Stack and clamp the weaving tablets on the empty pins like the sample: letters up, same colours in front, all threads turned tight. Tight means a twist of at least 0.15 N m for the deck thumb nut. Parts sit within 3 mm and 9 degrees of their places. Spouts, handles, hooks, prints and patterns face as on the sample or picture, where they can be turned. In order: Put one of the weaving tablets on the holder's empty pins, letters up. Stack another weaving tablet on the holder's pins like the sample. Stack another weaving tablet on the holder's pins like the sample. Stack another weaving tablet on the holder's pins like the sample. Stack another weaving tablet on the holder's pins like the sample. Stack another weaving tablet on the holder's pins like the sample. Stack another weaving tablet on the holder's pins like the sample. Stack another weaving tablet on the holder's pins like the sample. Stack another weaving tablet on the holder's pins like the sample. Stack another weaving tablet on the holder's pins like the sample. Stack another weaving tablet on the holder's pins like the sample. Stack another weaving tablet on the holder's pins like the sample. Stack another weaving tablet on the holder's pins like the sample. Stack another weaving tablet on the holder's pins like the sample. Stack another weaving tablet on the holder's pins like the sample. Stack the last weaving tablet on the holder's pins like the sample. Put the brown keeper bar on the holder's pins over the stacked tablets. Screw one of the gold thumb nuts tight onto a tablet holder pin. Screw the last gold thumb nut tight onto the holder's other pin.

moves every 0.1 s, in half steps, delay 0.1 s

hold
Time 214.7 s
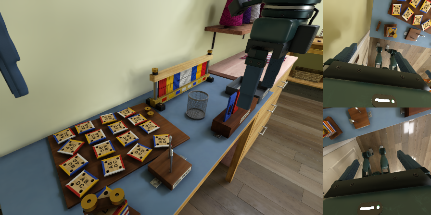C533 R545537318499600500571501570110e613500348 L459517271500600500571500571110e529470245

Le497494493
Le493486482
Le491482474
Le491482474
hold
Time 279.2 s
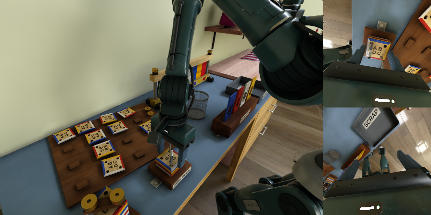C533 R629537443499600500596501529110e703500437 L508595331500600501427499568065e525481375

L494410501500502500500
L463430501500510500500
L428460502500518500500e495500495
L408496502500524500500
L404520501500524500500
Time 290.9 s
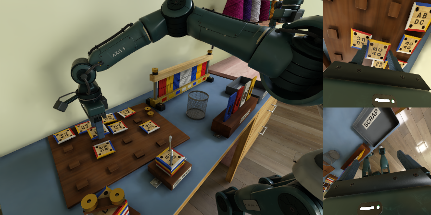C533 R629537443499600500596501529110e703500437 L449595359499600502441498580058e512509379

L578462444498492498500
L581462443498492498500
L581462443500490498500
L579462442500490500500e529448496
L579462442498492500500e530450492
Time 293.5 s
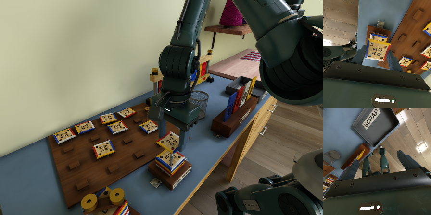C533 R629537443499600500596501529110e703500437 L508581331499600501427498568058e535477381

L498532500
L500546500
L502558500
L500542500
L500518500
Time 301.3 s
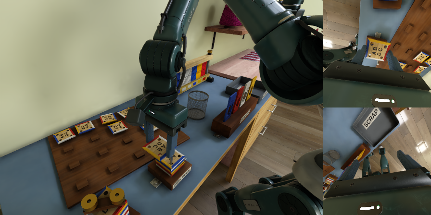C533 R629537443499600500596501529110e703500437 L501577324499600501426499567058e530478377

L534506535e536492522
L522508525e522496515
L510508512e507498505
L504510503e496502499
L502514500e490504498
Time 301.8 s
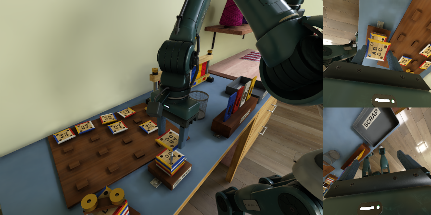C533 R629537443499600500596501529110e703500437 L508579331499600501426499568058e537477382

L500518500
L500520500
L500526500
L500532500500500502500
L498544500
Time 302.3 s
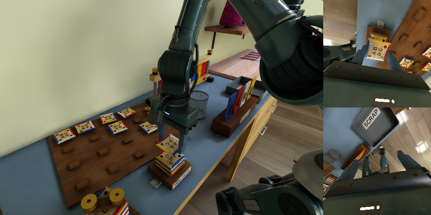C533 R629537443499600500596501529110e703500437 L508584331499600501426499568058e533478380

L500550498
L500538500
L500516500
L500504500
hold
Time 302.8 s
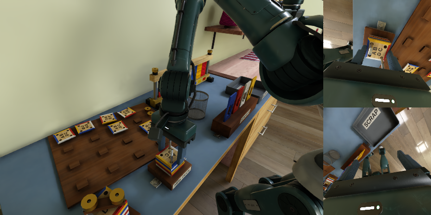C533 R629537443499600500596501529110e703500437 L508594331499600501426499568058e526482377

hold
L500500500500500500510
L500500500500500500507
hold
hold
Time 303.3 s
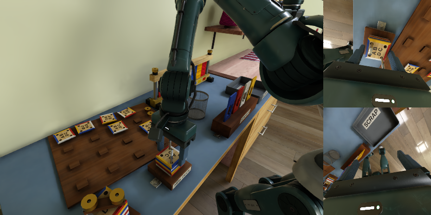C533 R629537443499600500596501529110e703500437 L508594331499600501426499568068e526482377

L500496500
L500472500
L500444502
L495422507
L485416515500502500500
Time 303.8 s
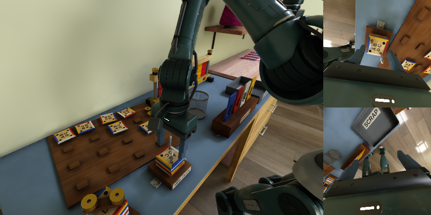C533 R629537443499600500596501529110e703500437 L508585332499600501426498568065e531480379

L460444539500506500500e547494528
L435480560500510500500e521514527
L424502573500512500500e501528525
L424510573500512498500e491532523
L427520571500512500500e482534517
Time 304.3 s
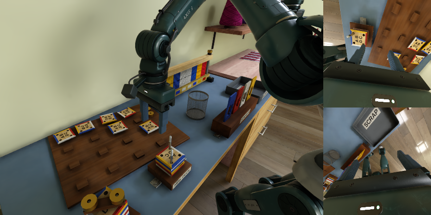C533 R629537443499600500596501529110e703500437 L493576346499600501432499573065e541480388

L429530567502510500500
L429534569502510500500
L429536569500512500500
L429536567500512500500e468546506
L429534567502510502500e465546501
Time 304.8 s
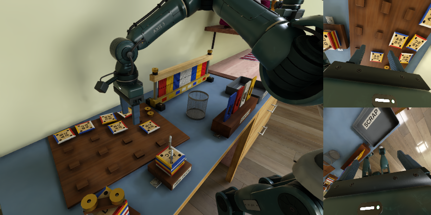C533 R629537443499600500596501529110e703500437 L474584365500600500440500580065e534492392

L427534567502510502500e464550499
L429534567502510500500e460554494
L429536567502510500500e457560489
L430534566502510500500e460566486
L440528555502510502500e461558482
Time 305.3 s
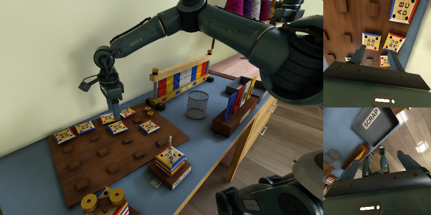C533 R629537443499600500596501529110e703500437 L454594384501600501448500586065e524507391

L455522542502508502500e469546482
L473512525e478528485
L488504508
L496500501
L498500500500500500500
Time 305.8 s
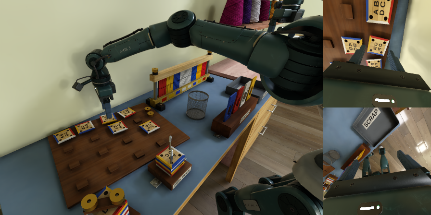C533 R629537443499600500596501529110e703500437 L446598392500600501452499588065e517518387

hold
hold
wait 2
L500514500500502500500
L500528502
L500534500
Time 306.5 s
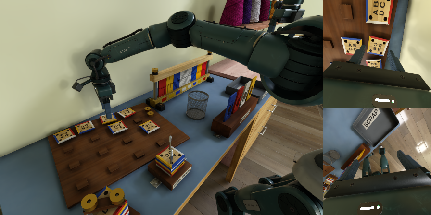C533 R629537443499600500596501529110e703500437 L446599392500600501453499588065e516519387

L500528500
L500518500
L500508502
L500504500
hold
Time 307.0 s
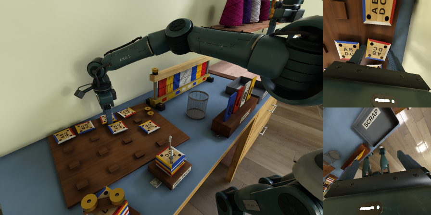C533 R629537443499600500596501529110e703500437 L446605392500600501453499588065e516523387

hold
hold
L500500500500500500488
hold
hold
hold
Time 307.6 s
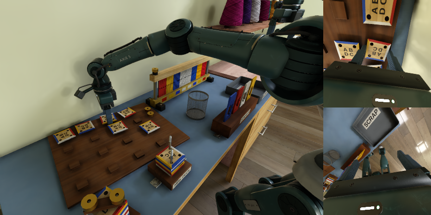C533 R629537443499600500596501529110e703500437 L446605392500600501453499588059e516523387

L502486498
L505462495
L518450479500498500490e518450512
L538454451500492500500e529434516
L555462429500488500500e534430515
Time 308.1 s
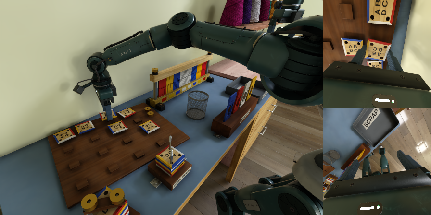C533 R629537443499600500596501529110e703500437 L448599390500600501452499588058e518517388

L563468421498488500500e533434509
L565470417498490498500
L564468417498490498500
L564468417498488500500
L563470419500488500500e519448487
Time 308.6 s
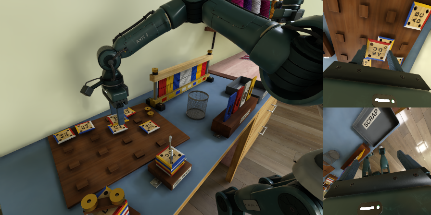C533 R629537443499600500596501529110e703500437 L464589368500600501443499582058e527499390

L563470419500488500500e514450480
L564468417498488498500e512456480
L563468419498488498500e510462480
L563468419500488500500e509462477
L563472419500488500500e505466475
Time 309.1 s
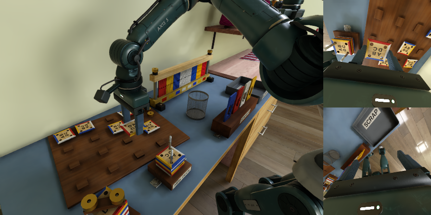C533 R629537443499600500596501529110e703500437 L482580346500600501434499575058e531486385

L564476417498488500500e498470471
L558488424498490500500e492478470
L544502442498492498500e484488470
L530508461498494498500e484496478
L514506480e490498490
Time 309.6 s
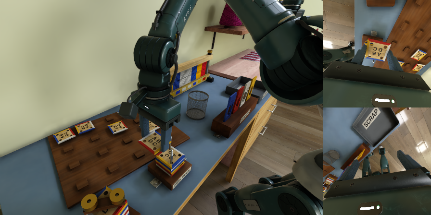C533 R629537443499600500596501529110e703500437 L498576325499600501427499568058e530478377

L503502495e496500497
Le500502500
hold
hold
hold
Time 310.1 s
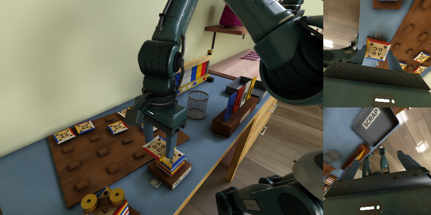C533 R629537443499600500596501529110e703500437 L500577323500600501426499567058e529478376

L515502515
L529504530
L533504537
L534506535
L524508523
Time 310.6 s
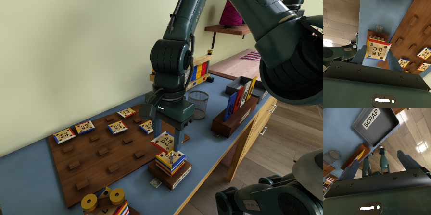C533 R629537443499600500596501529110e703500437 L505578329500600500426499567058e534478380

L510508512502502500500
L501510504
L502512500
L502516500
L500522500
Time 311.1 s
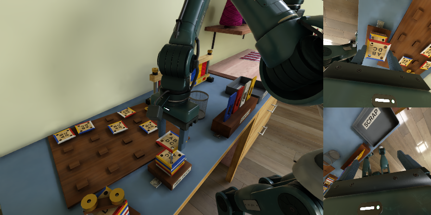C533 R629537443499600500596501529110e703500437 L508581331499600501427499568058e536477382

L498526500
L498530500
L500540500
L502544500e465514481
L500532500e474508485
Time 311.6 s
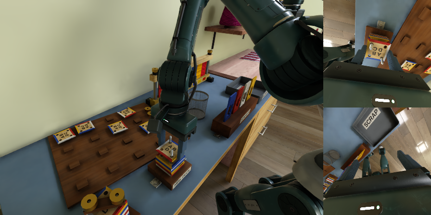C533 R629537443499600500596501529110e703500437 L508590331500600501427499568058e530480379

L498516500e487504491
Le496502497
hold
hold
L500500500500500500510
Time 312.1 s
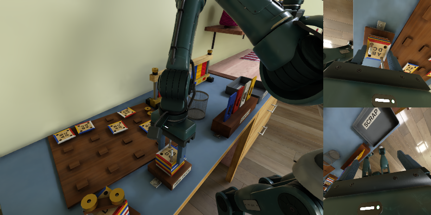C533 R629537443499600500596501529110e703500437 L508593331499600501427499568058e526482377

L500500500500500500507
hold
hold
L500496500
L500470500
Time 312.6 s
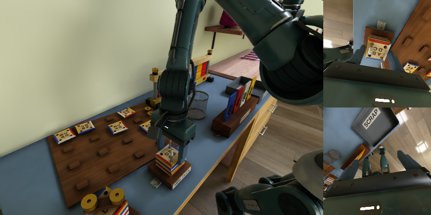C533 R629537443499600500596501529110e703500437 L508593331499600501427499568065e526482377

L498440502
L488424510
L470424516498502502500
L441452531498504502500
L415482546498506502500e502520521
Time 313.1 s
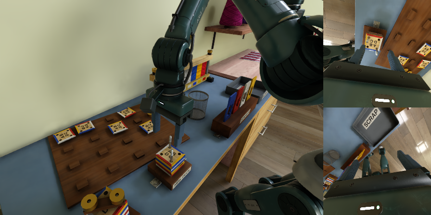C533 R629537443499600500596501529110e703500437 L503576334498600500427499569065e538478383

L406506553497506504500e484530517
L406518553497506504500e475538515
L408526553497506504500e467544512
L408532553497506505500e465548509
L408534551497506505500e462550505
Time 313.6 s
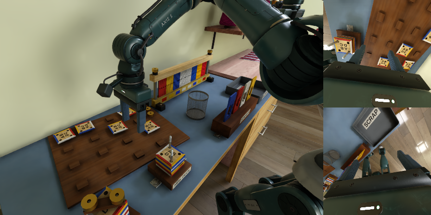C533 R629537443499600500596501529110e703500437 L478579348496600497431500573065e534487388

L408534551497506504500
L411534549499504504500
L411534549499506506500
L408534551499506506500
L411534549497506505500e451562478
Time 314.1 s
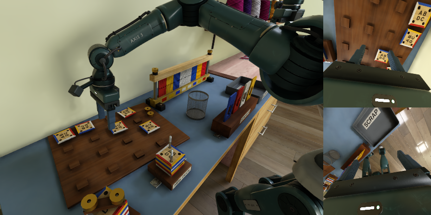C533 R629537443499600500596501529110e703500437 L453588362493600495436500576065e523503389

L409534549497506504500
L409532549499506504500
L422528542499504506500
L441522531499504504500
L465512520
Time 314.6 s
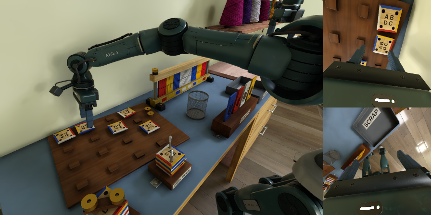C533 R629537443499600500596501529110e703500437 L431597375490599492439500579065e510522380

L484506507
L496502501502500502500
L498500500
hold
hold
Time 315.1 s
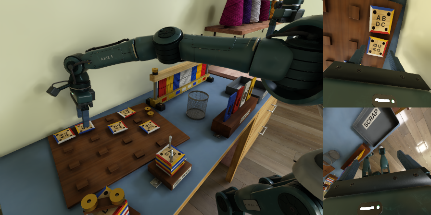C533 R629537443499600500596501529110e703500437 L427598377489599492440500580065e506527375

hold
hold
L500514498
L500528498500502500500
L498530498
L498526500
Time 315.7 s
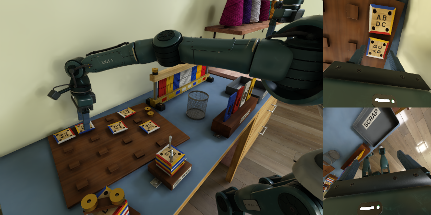C533 R629537443499600500596501529110e703500437 L427602377489599492440500580065e506529374

L500518500
L500510500
hold
L500502500
hold
hold
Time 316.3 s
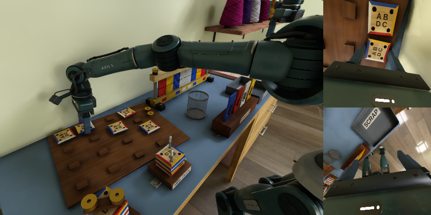C533 R629537443499600500596501529110e703500437 L427605376489599493440499580065e506532373

L500500500500500500488
hold
hold
hold
L500496500
L502476498500498500490
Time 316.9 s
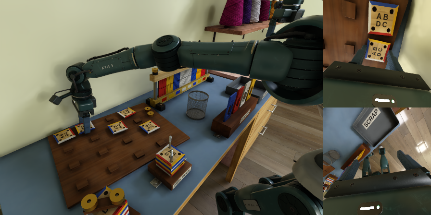C533 R629537443499600500596501529110e703500437 L427605376489599493440499580058e506532373

L509456494500494500500e512456523
L535454480500482500500e528436542
L560462467500468500500
L574466456498458500500
L582468449498452500500
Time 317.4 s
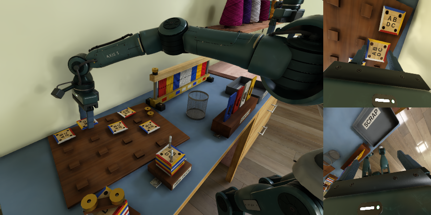C533 R629537443499600500596501529110e703500437 L434596372490599492430499572058e511520382

L584470449498452498500
L586470448500452498500e543456529
L586470448500450500500e542458525
L586470448498450500500e539464520
L584470449498452498500
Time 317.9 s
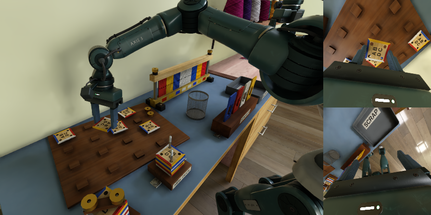C533 R629537443499600500596501529110e703500437 L457588358495599489406499533058e525507392

L584472449500452498500
L584472449500452500500
L585470450498450500500
L585470450498450498500e527478507
L583474451500452498500e520476502
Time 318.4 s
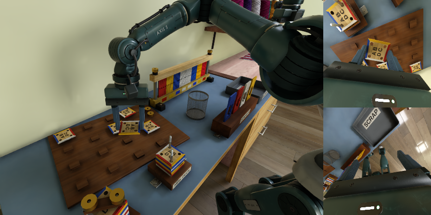C533 R629537443499600500596501529110e703500437 L480579344501599487401499488058e535500396

L585480450500452500500e516484501
L588486448500450500500e510490500
L590492449498450498500e501494496
L585496452498452498500
L569506461500460500500
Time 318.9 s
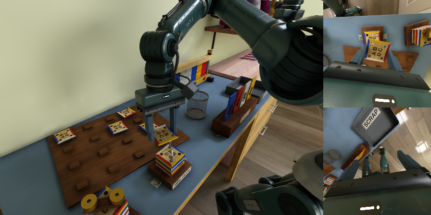C533 R629537443499600500596501529110e703500437 L504575331507599490417500444058e538495396

L548514473500472500500
L526510483498484498500
L510504492
L502502498500498500500
hold
